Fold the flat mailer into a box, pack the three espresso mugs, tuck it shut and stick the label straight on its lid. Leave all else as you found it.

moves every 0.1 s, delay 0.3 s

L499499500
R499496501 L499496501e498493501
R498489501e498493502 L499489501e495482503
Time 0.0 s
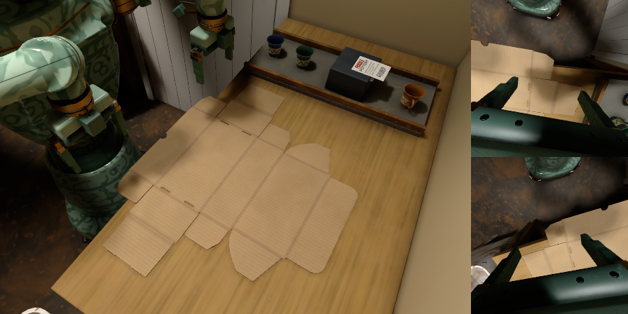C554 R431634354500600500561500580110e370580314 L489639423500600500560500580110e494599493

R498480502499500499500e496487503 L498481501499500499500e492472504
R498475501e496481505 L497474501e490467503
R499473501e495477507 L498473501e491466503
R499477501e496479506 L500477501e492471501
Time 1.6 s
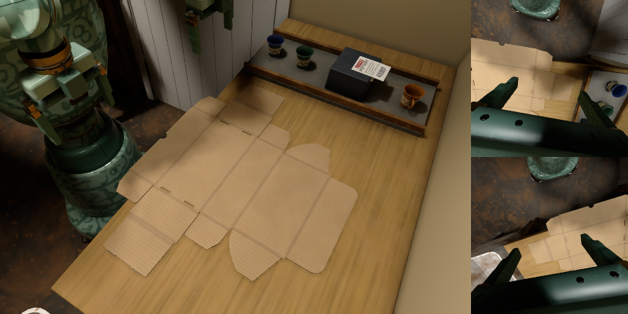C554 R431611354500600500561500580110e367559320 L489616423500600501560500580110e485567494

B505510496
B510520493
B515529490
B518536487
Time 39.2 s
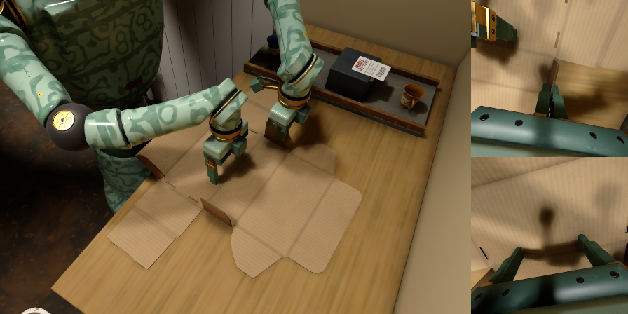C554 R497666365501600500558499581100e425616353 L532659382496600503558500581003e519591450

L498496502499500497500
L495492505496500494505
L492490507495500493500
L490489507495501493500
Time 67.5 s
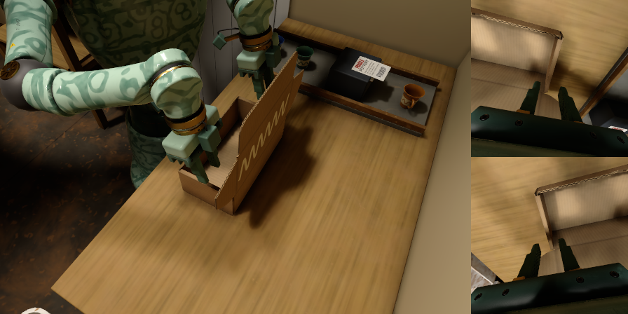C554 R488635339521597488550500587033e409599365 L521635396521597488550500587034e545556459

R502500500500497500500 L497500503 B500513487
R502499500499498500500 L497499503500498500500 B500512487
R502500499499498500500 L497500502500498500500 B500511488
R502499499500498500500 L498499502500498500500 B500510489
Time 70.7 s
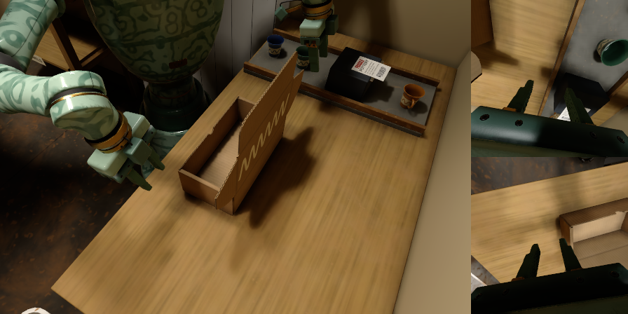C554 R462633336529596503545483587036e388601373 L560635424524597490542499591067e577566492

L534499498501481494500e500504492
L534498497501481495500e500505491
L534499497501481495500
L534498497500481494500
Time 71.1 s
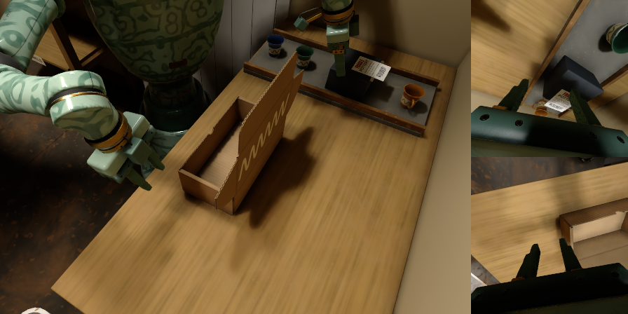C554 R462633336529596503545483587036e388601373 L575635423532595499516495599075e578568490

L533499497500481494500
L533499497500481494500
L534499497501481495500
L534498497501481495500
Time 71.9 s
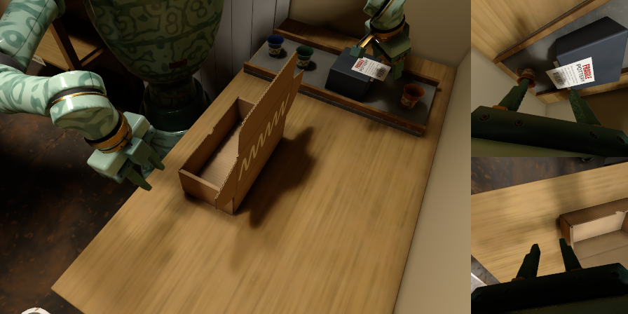C554 R462633336529596503545483587036e388601373 L603634420539589522460494592075e575569478

L532508497501481494500
L531512496500481494500
L528514497500483495500
L517511499500489497500
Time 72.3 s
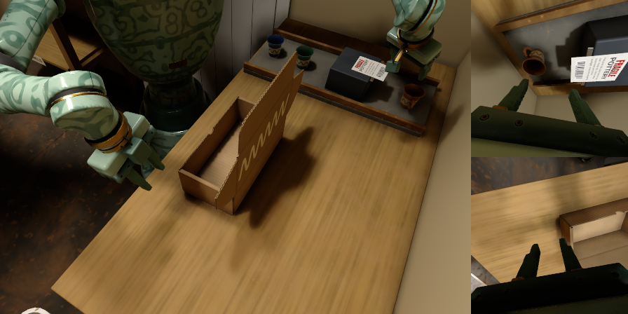C554 R462633336529596503545483587036e388601373 L618636419538586535437497577075e571575466

hold
hold
hold
hold
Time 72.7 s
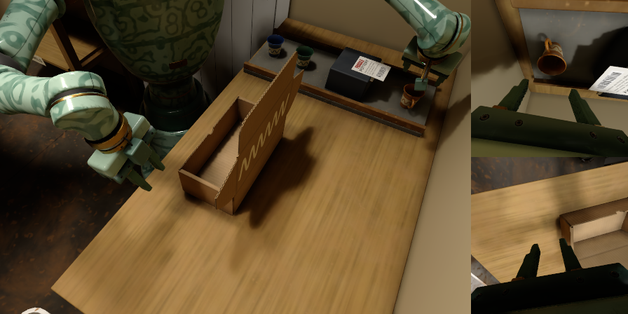C554 R462633336529596503545483587036e388601373 L625640418535584541424499565075e566585455

hold
L499511496500506500500
L499523493500511500500
L499529494500509500500
L500529497
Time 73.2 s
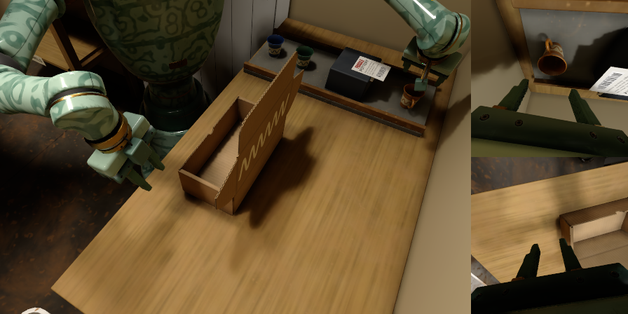C554 R462633336529596503545483587036e388601373 L625640418536584541425500566075e566585456

L499524499
L499516500
L500508501
hold
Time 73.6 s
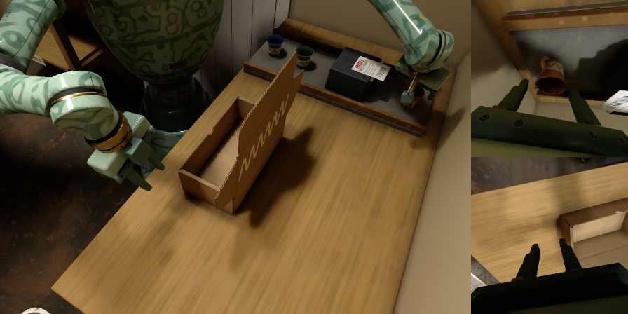C554 R462633336529596503545483587036e388601373 L625652416540584537432499573075e566590455

hold
L499499500500500500467
hold
hold
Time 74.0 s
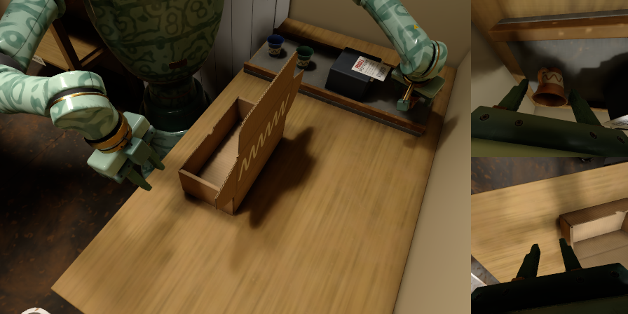C554 R462633336529596503545483587036e388601373 L625656416540584537432500573075e566592455

hold
hold
L500499501
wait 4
L500498500
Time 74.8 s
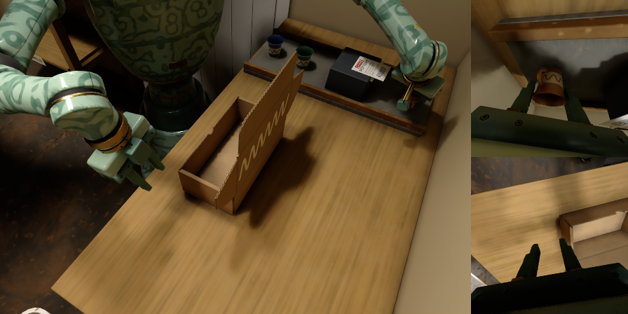C554 R462633336529596503545483587036e388601373 L625656416540584537432500573051e566592455

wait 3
L499481501
L499464501
L499454501
L496456501
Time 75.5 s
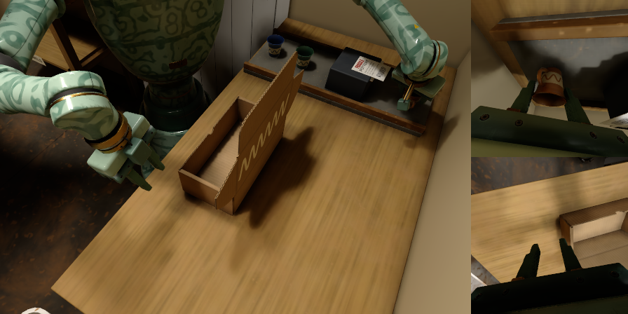C554 R462633336529596503545483587036e388601373 L625655416540584537432499573051e566590455

L487463502500502499500
L475472504500504499500
L466484506500510500500
L460493505501516500500
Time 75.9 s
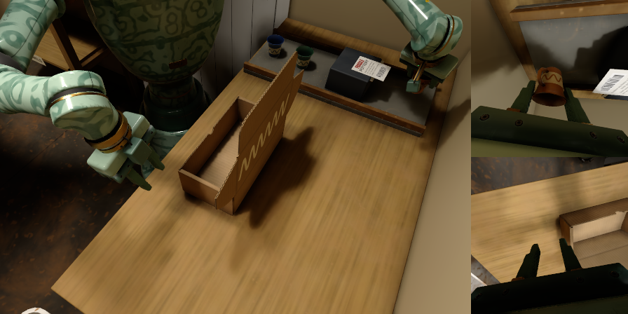C554 R462633336529596503545483587036e388601373 L624637416540584537432500574051e569579460

L458499505501520500500
L458500505500520501500
L457500505500520501500
L457500505500520501500
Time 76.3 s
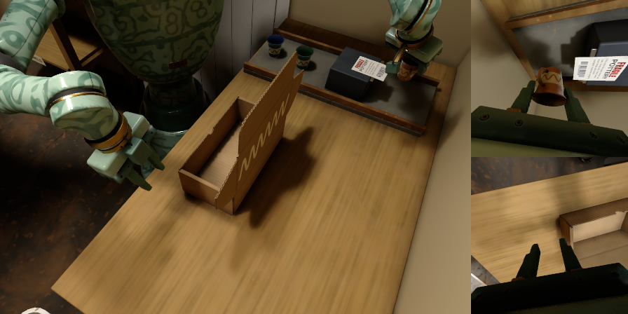C554 R462633336529596503545483587036e388601373 L609632418547583529447500585051e573571473

L457500504501520500500
L457501504501519501500
L456500504500520501500
L456500504500520501500
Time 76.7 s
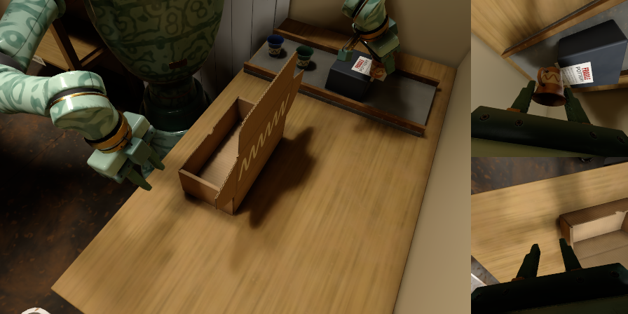C554 R462633336529596503545483587036e388601373 L592632419553584514473501596051e575568481

L456500505500520500500
L456501504501520500500
L455501504501520501500
L455501504500520501500
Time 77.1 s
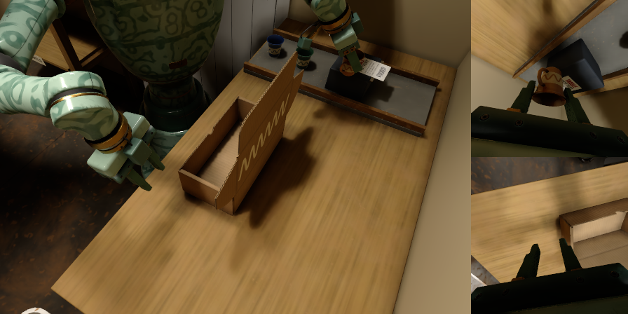C554 R462633336529596503545483587036e388601373 L574632421555584499502500600051e576566483

L455501504500520501500
L455501503500520501500
L456501497501516500500
L458500489501512500500e485494468
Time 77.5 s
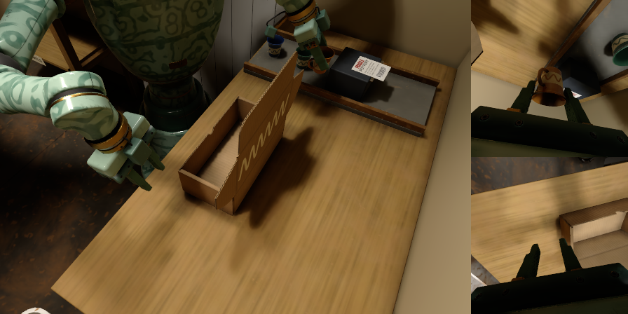C554 R462633336529596503545483587036e388601373 L556632422552584483530500595051e574565481

L464500478500507501500
L471500469
L475501464
L477500462
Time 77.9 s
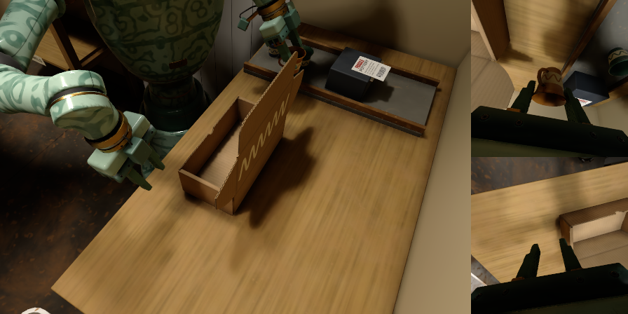C554 R462633336529596503545483587036e388601373 L538632420548584473549499587051e568562469

L478500461
L478500462
L478500462
L478499461
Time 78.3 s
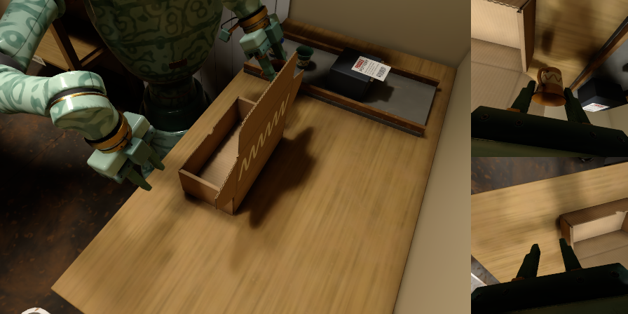C554 R462633336529596503545483587036e388601373 L528632405547584473550500587051e558561454

L478499461500500500500e474511474
L478500462
L479500462
L479500462
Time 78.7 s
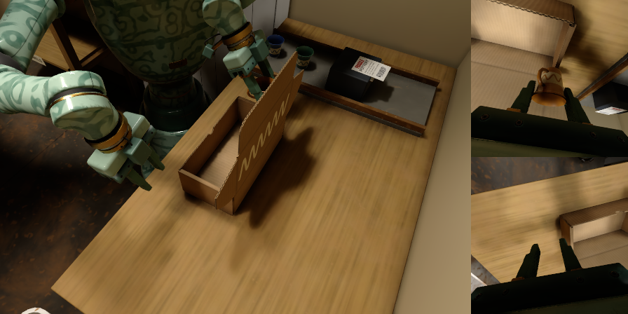C554 R462633336529596503545483587036e388601373 L519632388547584473550500587051e546564443

L479500462
L479499462
L479500461
L479502462
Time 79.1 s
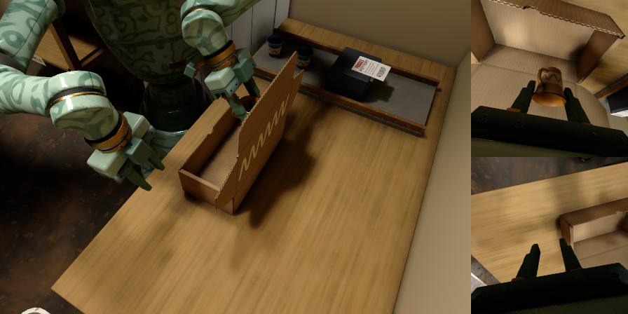C554 R462633336529596503545483587036e388601373 L511632373548584474550499587051e534569434

L481511466
L485521473499500501500
L491532484
L497539493
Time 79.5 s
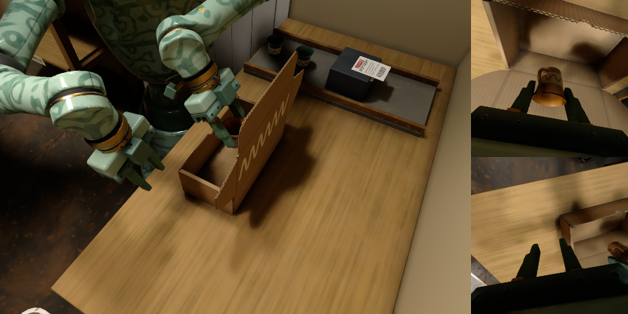C554 R462633336529596503545483587036e388601373 L502633357548584473550499587051e517577427

L500544498
L501542500
L500531501
L500519501
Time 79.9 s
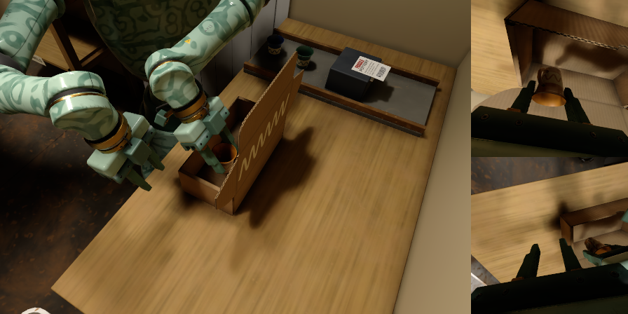C554 R462633336529596503545483587036e388601373 L499647350547584473550500587051e511589425

L500511501
L500507501500500500510
L500503501
hold
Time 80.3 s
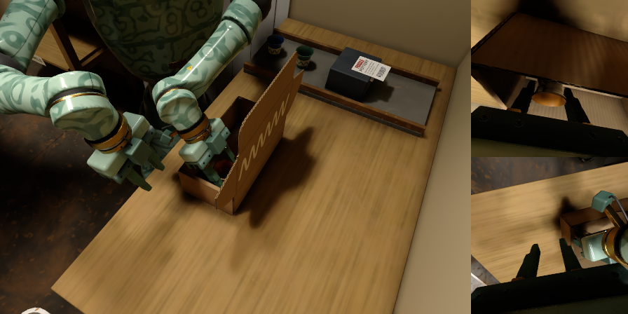C554 R462633336529596503545483587036e388601373 L499659350547584473550500587051e510595425

hold
hold
hold
hold
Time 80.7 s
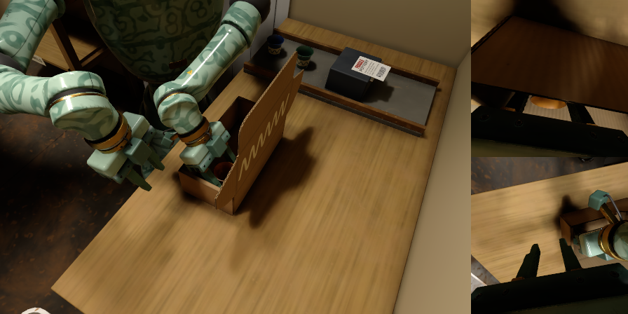C554 R462633336529596503545483587036e388601373 L499660350547584473550500587061e510595425

L500484500
L500468500
L500459500
L500460501
L501460501
